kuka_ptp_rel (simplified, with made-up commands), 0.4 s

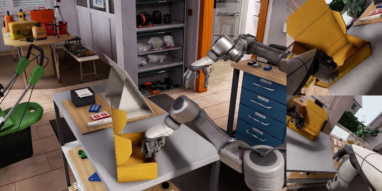R joints 68 79 -53 137 62 -77 70, 578 -236 204, 6 1 -100, 99 14 6, 74, tips 11 6 134, 26 97 136, 7 96 135, -11 43 71. L joints 65 42 -62 97 38 -85 79, 754 149 57, 3 1 -100, -97 -22 -3, 0, tips 18 -46 132, 26 -60 134, 7 -59 134, -11 -46 60. Torso joints 661. Base. Camera 664 1046 692, 13 -91 -39, -99 -13 -2

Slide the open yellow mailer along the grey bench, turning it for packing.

R: GRIP(74.7)
L: PTP_REL {A1 -1.92, A2 5.31, A3 1.39, A4 0.97, A5 3.14, A6 8.96, A7 -10.92}
